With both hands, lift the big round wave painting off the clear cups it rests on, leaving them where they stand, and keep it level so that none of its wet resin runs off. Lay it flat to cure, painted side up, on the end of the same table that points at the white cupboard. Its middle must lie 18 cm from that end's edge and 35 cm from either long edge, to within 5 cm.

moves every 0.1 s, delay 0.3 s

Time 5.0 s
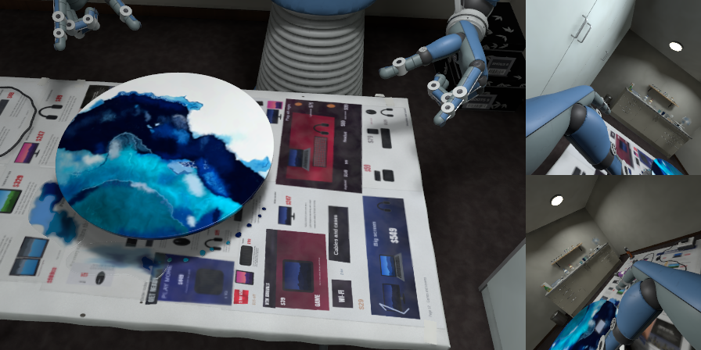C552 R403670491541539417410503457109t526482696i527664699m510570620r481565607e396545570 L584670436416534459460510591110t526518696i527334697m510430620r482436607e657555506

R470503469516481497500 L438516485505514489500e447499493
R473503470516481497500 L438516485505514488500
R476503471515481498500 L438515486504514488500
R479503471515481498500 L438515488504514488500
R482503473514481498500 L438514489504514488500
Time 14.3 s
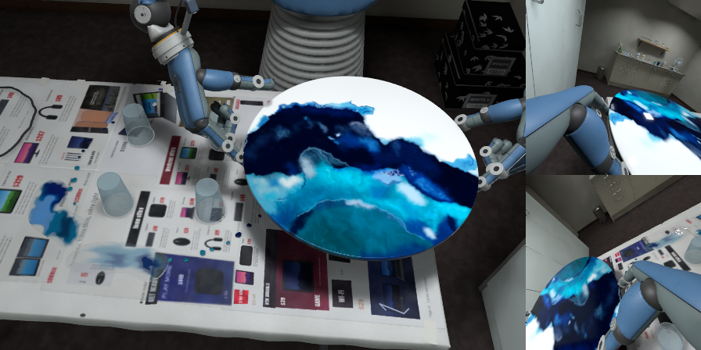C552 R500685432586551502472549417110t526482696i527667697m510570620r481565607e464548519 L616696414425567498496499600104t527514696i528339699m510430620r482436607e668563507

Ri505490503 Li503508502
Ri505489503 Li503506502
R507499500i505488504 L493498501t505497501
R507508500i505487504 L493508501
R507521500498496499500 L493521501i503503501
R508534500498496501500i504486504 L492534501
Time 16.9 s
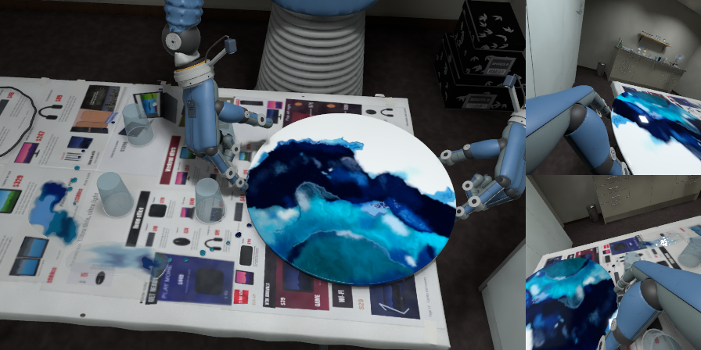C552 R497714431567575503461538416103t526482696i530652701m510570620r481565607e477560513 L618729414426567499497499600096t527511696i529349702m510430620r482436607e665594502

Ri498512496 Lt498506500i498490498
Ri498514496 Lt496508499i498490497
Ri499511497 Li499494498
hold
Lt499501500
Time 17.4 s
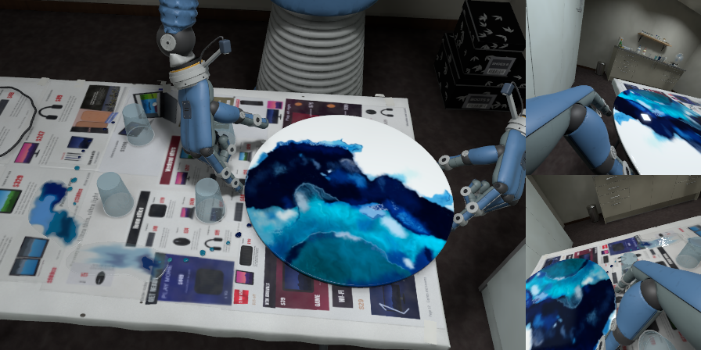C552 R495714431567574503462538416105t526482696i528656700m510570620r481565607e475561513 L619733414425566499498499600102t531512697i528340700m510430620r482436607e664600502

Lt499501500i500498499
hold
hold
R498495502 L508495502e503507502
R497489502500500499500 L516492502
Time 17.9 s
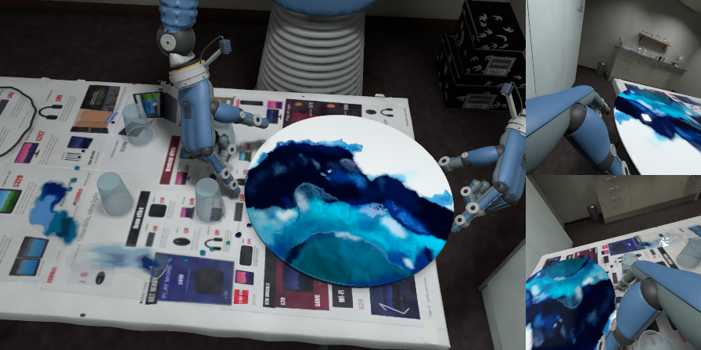C552 R495714431567574503462538416109t527482696i527665698m510570620r481565607e475561513 L619733414425567498497500600110t527518696i527334698m510430620r482436607e664600502

R494477501500500496500 L523481502
R493467502500500494500 L524470502
R491461502500500493500 L518457503
R491458502500500492500 L512448502
R490458502500499492500 L508441502
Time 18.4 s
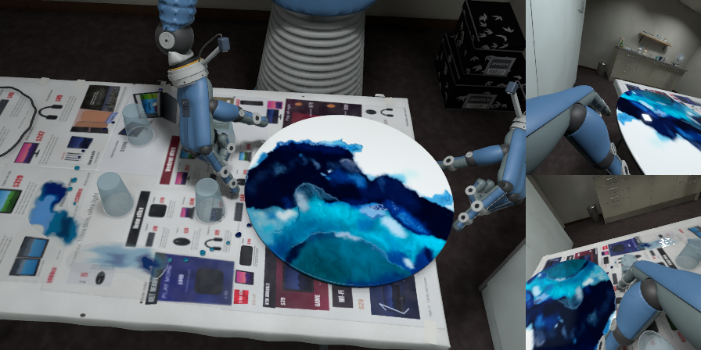C552 R495712431568574503462538416109t527482696i527665698m510570620r481565607e475559514 L623732414426567498497500600108t527518696i527338699m510430620r482436607e666599503

R491457501501499492500 L505437501
R491459502501499492500 L504436501e503453506
R492460501501499493500 L503437501
R492465502500500494500 L502444502
R494470501500500495500e492494504 L501453502
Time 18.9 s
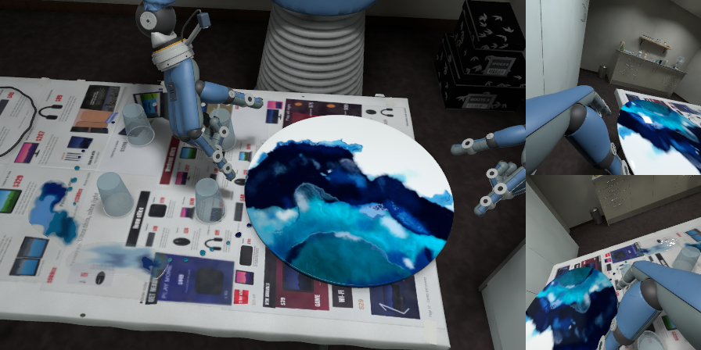C552 R492696431574567503466541416109t527482696i527665698m510570620r481565607e469550517 L628714414426567497496500600108t527518696i527338699m510430620r482436607e671581505

R496480501 L500469502
L500483501
hold
L499496501
hold
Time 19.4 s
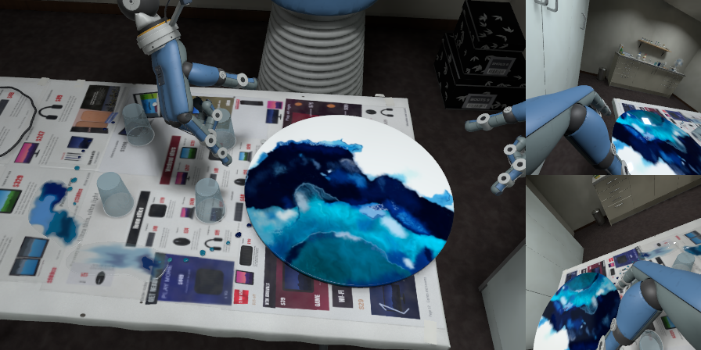C552 R489683432579561503469544416109t527482696i527665698m510570620r481565607e466543521 L629694414426567497496500600108t527518696i527338699m510430620r482436607e673563509

hold
hold
hold
R498499502
R497499502 L498497501
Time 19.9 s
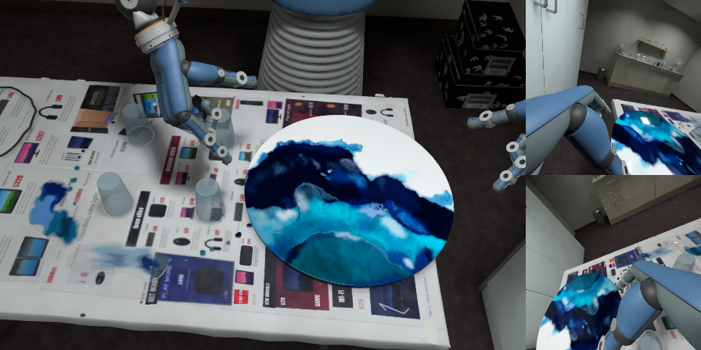C552 R489682431579561503469545416109t527482696i527665698m510570620r481565607e465543521 L629692414426567498497499600108t527518696i527338699m510430620r482436607e673562509

hold
R498499502 L498497501
hold
hold
hold
hold
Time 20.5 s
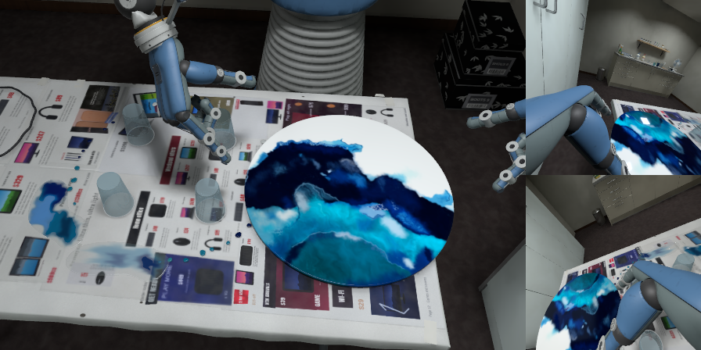C552 R489682431579561503469545416109t527482696i527665698m510570620r481565607e465543521 L629692414425567498497500600108t527518696i527338699m510430620r482436607e672562509

hold
hold
hold
hold
hold
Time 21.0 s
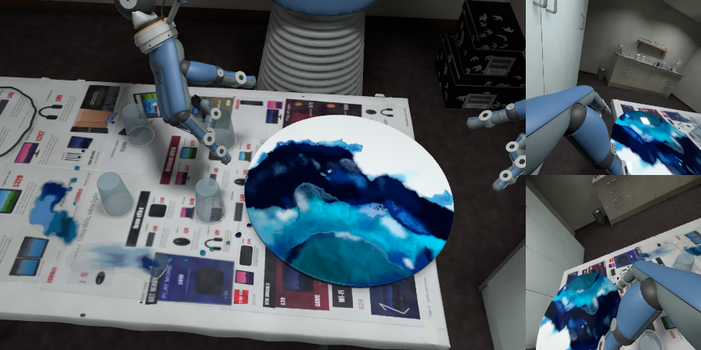C552 R489682431579561503469545416109t527482696i527665698m510570620r481565607e465543521 L629692414425567498497500600108t527518696i527338699m510430620r482436607e672562509

hold
hold
hold
hold
hold
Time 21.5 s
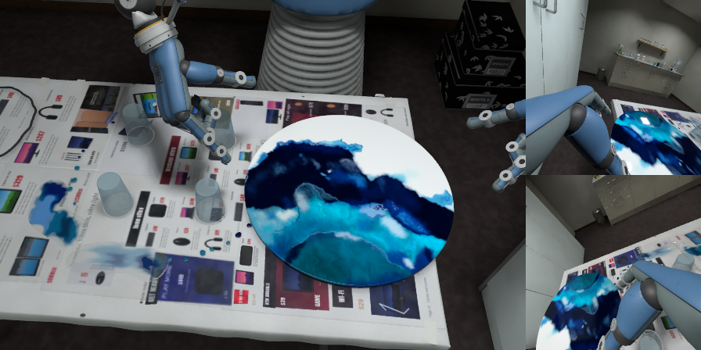C552 R489682431579561503469545416109t527482696i527665698m510570620r481565607e465543521 L629692414425567498497500600108t527518696i527338699m510430620r482436607e672562509

done
